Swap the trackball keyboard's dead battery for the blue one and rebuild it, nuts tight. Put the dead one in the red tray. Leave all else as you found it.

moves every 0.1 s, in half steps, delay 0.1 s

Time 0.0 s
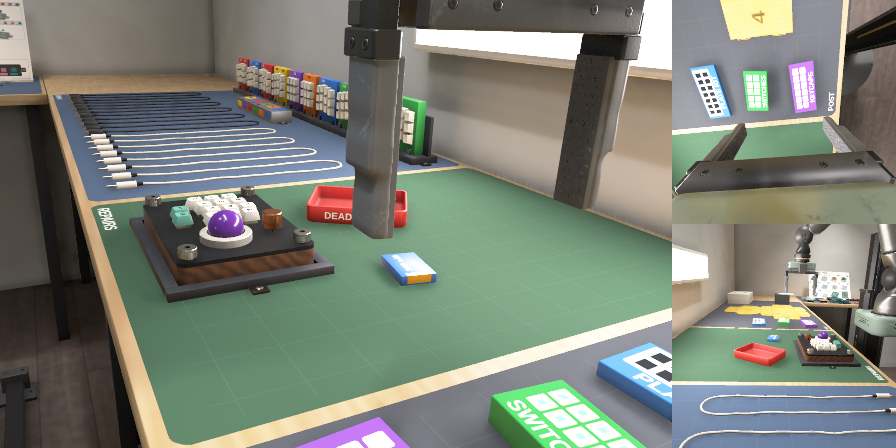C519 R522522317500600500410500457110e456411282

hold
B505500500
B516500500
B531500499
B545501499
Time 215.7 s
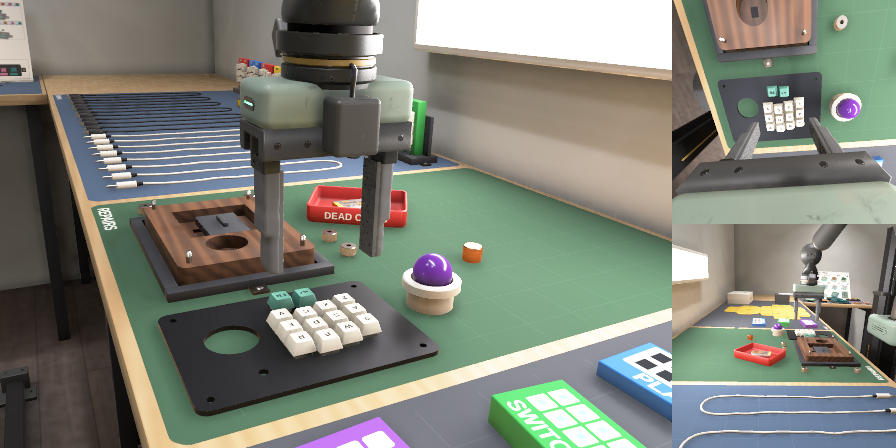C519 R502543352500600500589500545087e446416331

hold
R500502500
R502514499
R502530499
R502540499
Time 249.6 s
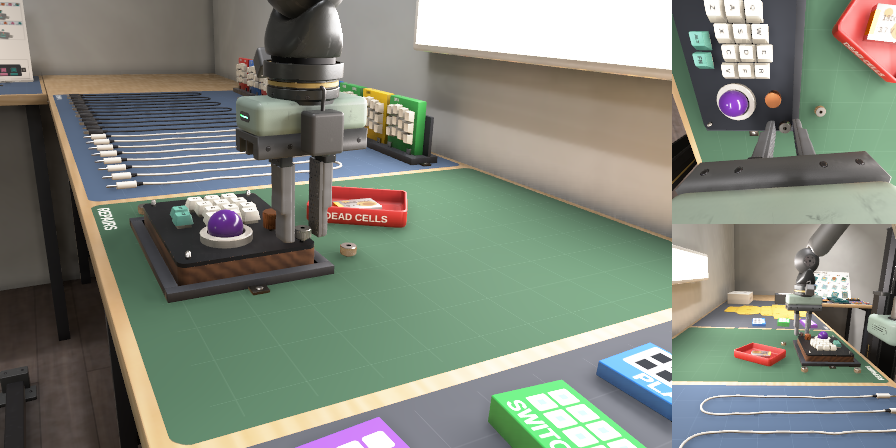C519 R497550383500600500571500571024e447424347

R500500500500384500500
R498500501500384500500
R500500500498384501500
R500500500498384501500
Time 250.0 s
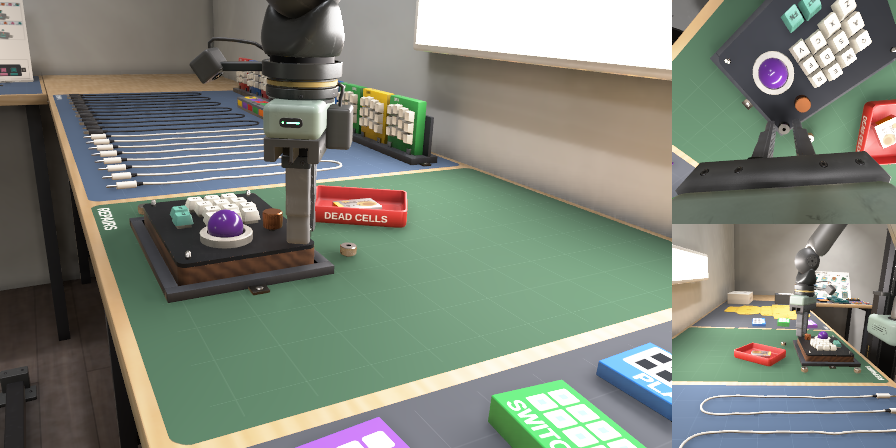C519 R497550383500600500489500599024e452424341

R500500500501384502500e530504467
R500500500501386502500
R502500499500384500500
R500500500500384500500e529506470
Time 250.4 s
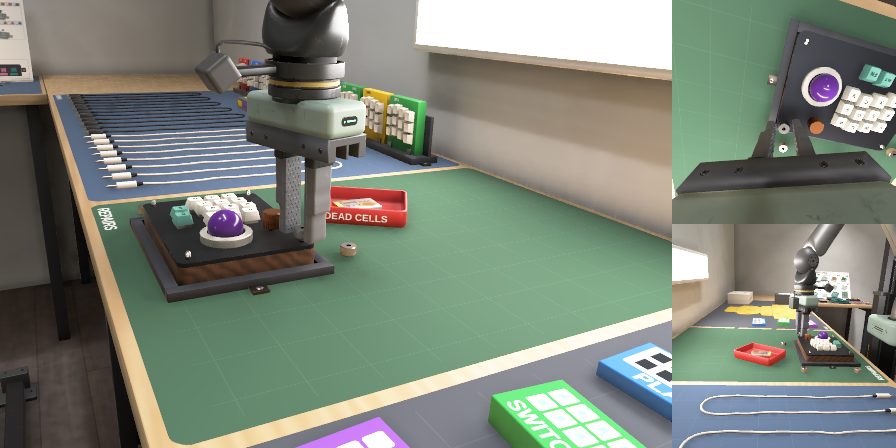C519 R497550383500600500415500553024e458425334

R500500500500384500500
R500500500500384500500
R500500500500384500500
R500500500500384500500e530514467
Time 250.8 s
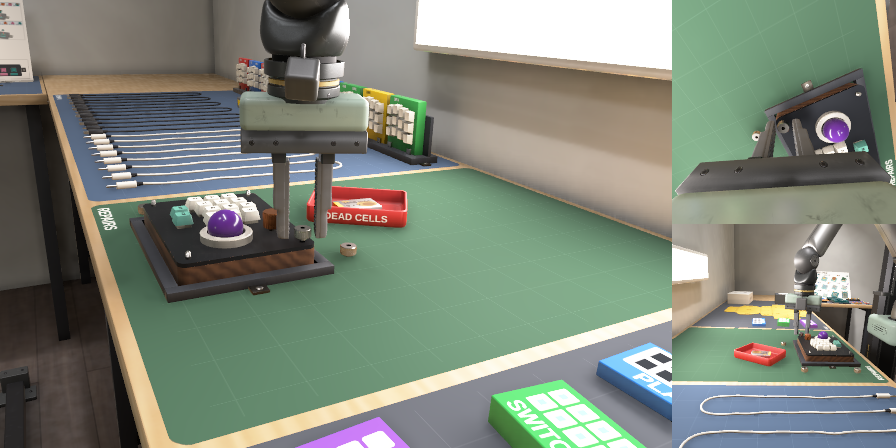C519 R497550382500600500406500466024e465426328

R500500500500386500500
R500500500500386500500
R501500502500384500500
R500500500500384500500e533520465
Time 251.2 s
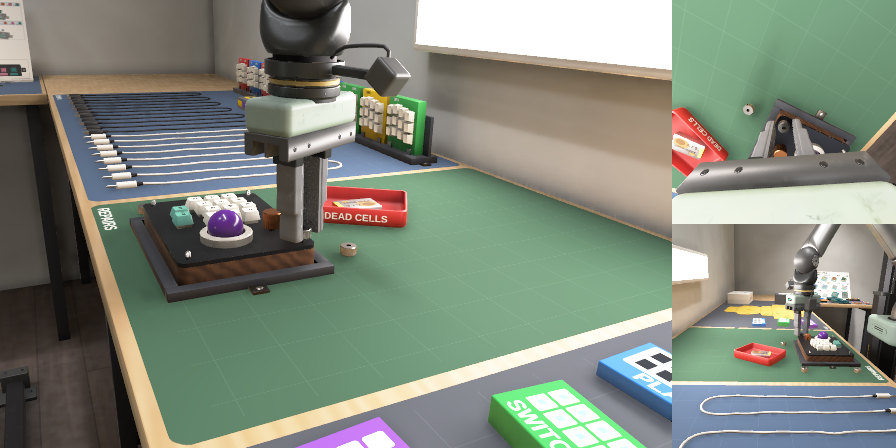C519 R497550383500600500467500405024e471430321

R500500500500384500500
R500502500500384500500
R500502500500392500500
R502500499500434500500
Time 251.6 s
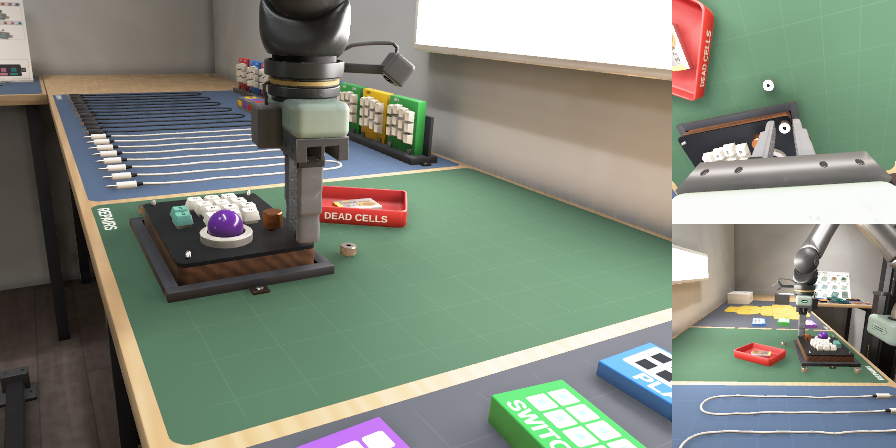C519 R497550382500600499552500414024e478435314

Re508508489
hold
R500500500500500500500
hold
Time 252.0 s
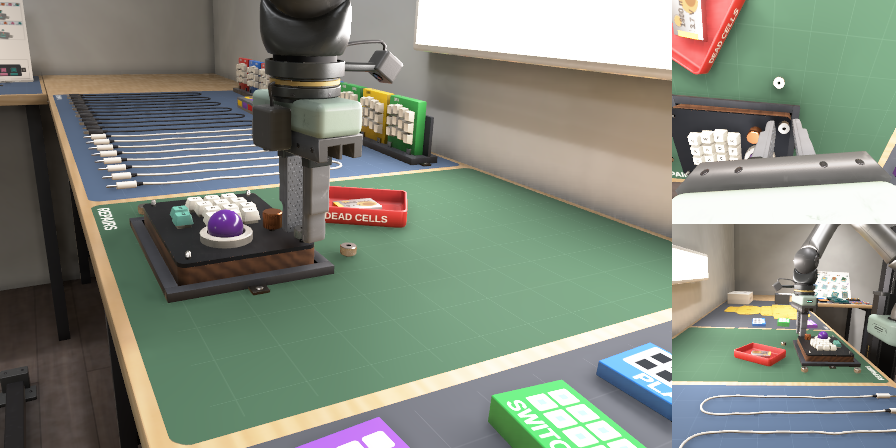C519 R497550382500600500560500420024e479436313

R500500500500508500476
R500500500500550500500
R498500501500594500500
R498500501502614499500
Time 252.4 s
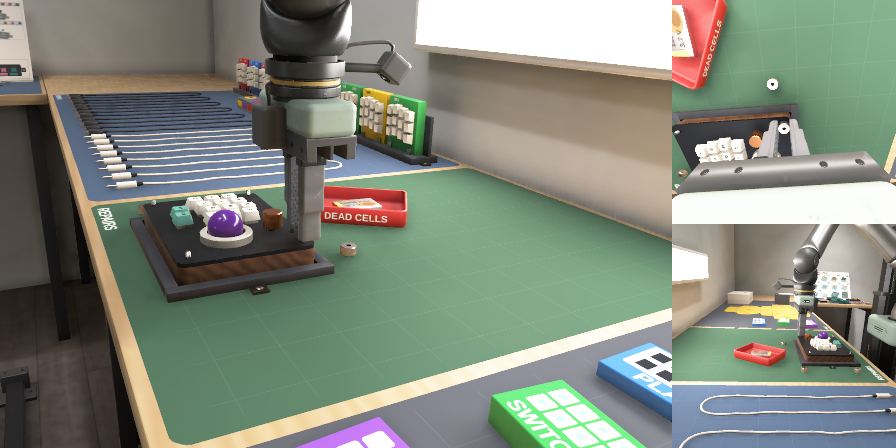C519 R497550382500600500526500403015e476433316

R498500501502616499500e471478530
R498500501500616500500
R498502501501616502500
R498502501501616502500
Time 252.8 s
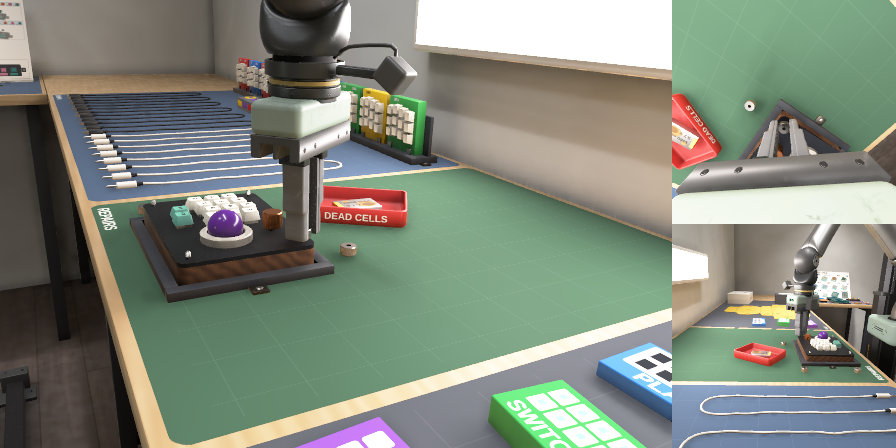C519 R497550382500600500440500420015e469429323

R498502501500616500500
R498502501500616500500
R498502501500616500500e477490524
R498502501500616500500
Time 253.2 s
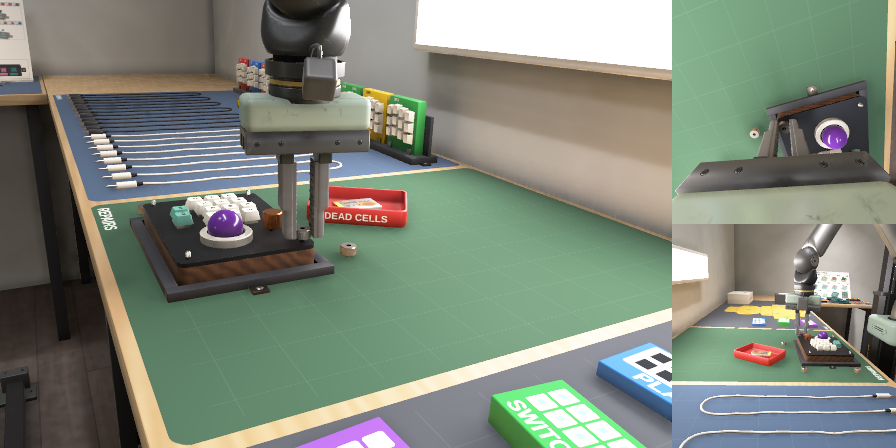C519 R497550382500600500400500497015e463426330

R498502501500616500500
R498502501500616500500
R498502501502616499500
R500502500500614500500
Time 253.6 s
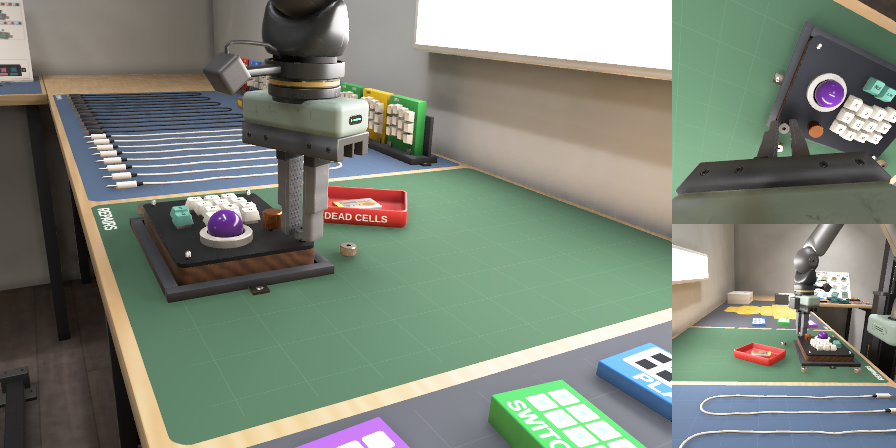C519 R497550382500600500435500576015e456424336

R500502500500616500500e478498526
R500502500500616500500
R500502500500616500500
R500502500500616500500
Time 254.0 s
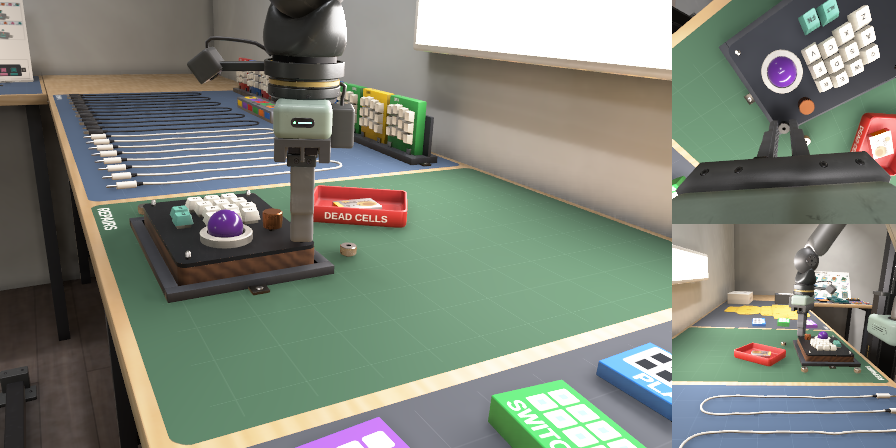C519 R497550383500600500519500598015e451424343

R499502498500616500500
R499502498500616500500e478504526
R499502498500616500500
R499502498500616500500
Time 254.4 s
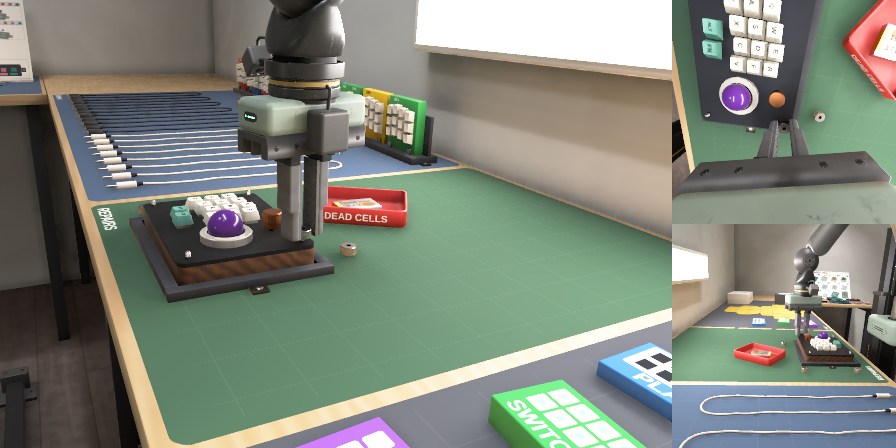C519 R497550383500600500589500546015e445425349

R499502498500616500500
R499502498498616501500e479508528
R498502497498606501500
R498502497500566500500
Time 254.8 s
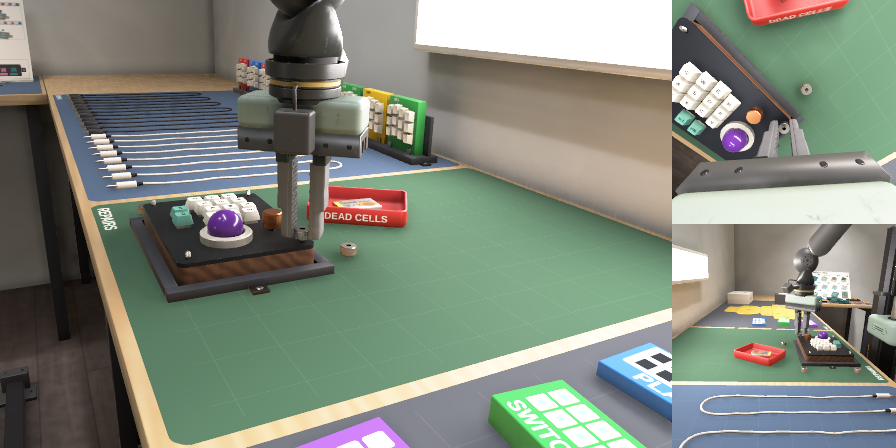C519 R497550383500600500592500461015e440426355

hold
R499502498498502501500
hold
hold
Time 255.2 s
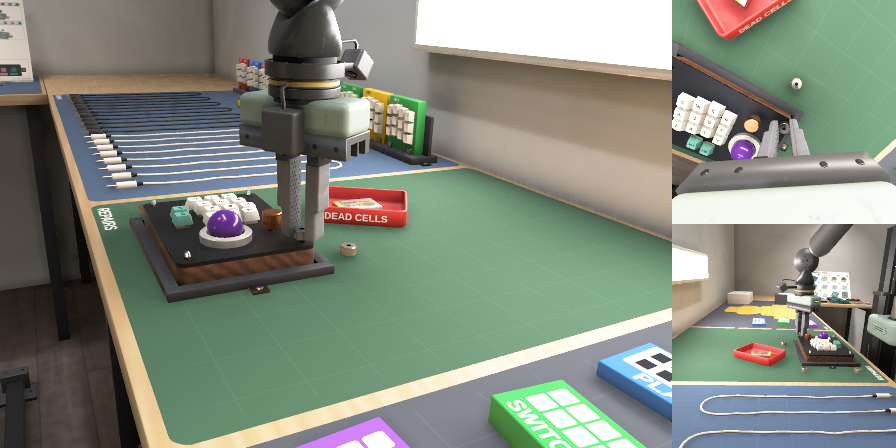C519 R497550383500600500588500452015e439426356

R499502498500448500510
R499502498500398500509
R499502498498384501500
R498500501500382500500e528492468
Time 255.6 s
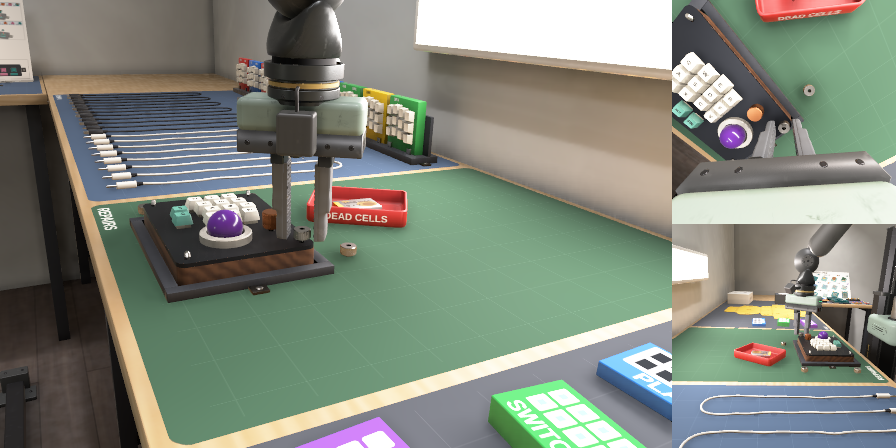C519 R497550382500600500599500511024e443425352

R501500502500384500500
R502498499500384500500
R499500503500384500500
R500500500500384500500e530498467
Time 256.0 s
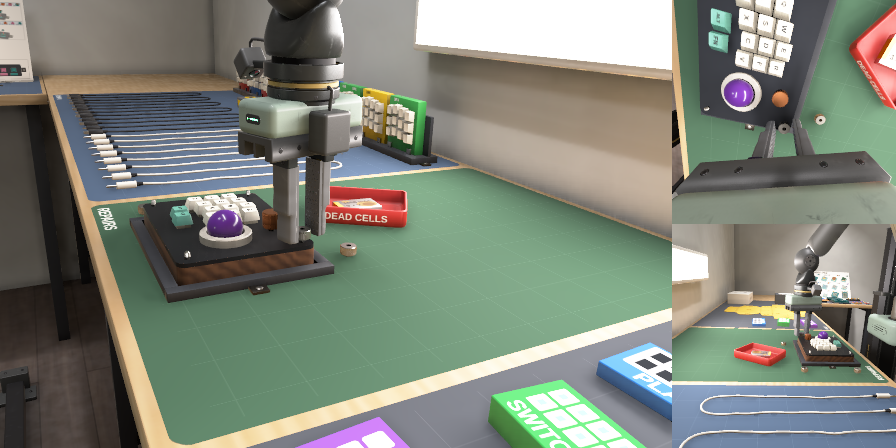C519 R497550383500600500553500585024e448424346

R500500500500384500500
R502500499500384500500
R500500500498386501500
R500500500498386501500
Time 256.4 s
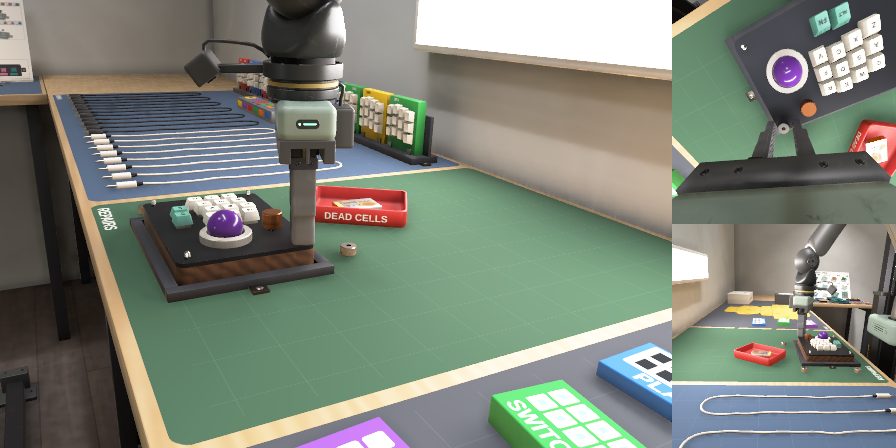C519 R497550382500600500467500594024e454424339

R500500500500384500500
R500500500500384500500e530506467
R500500500500384500500
R500500500500384500500
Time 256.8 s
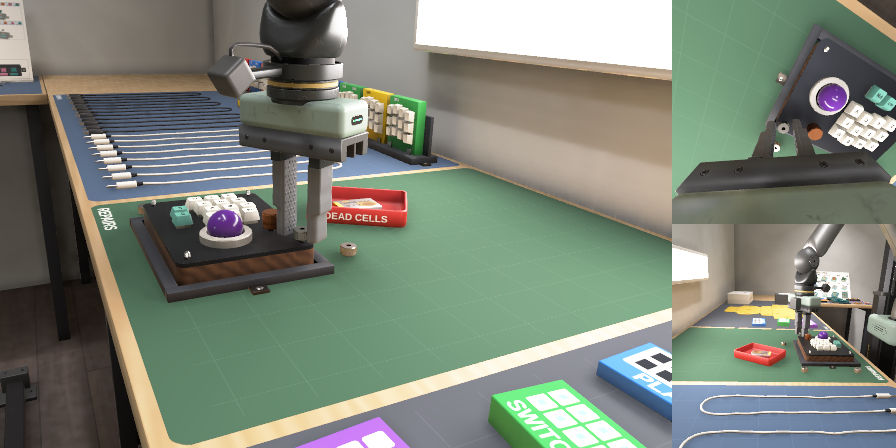C519 R497550382500600500405500532024e460425332

R498500501500384500500
R500500500498386501500
R502500499498386501500e533514468
R501500502500384500500
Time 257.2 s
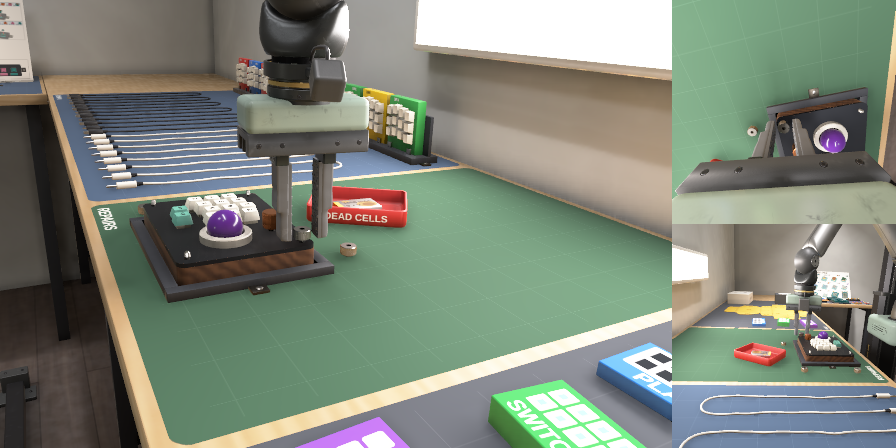C519 R497550382500600500416500446024e467427326

R500500500500384500500
R498500501500384500500
R500500500500384500500e533522465
R502500499500384500500
